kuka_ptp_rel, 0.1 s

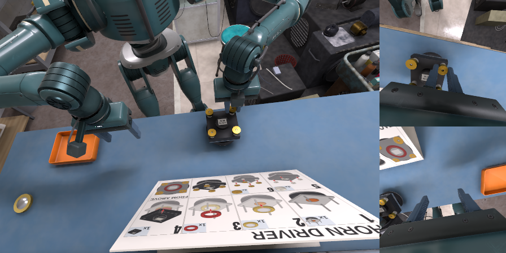R joints 104 47 -92 108 -78 96 -99, 428 -190 164, -1 0 -100, -34 -94 1, 72. L joints 84 35 -81 101 87 -97 -138, 456 131 92, 0 0 -100, 39 92 0, 22. Torso joints 372. Base. Camera 705 -56 587, -45 8 -89, 41 90 -13

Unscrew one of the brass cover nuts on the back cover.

L: PTP_REL {A1 -0.21, A2 0.00, A3 0.29, A4 -0.01, A5 -0.13, A6 -0.16, A7 12.01}
L: GRIP(14.4)
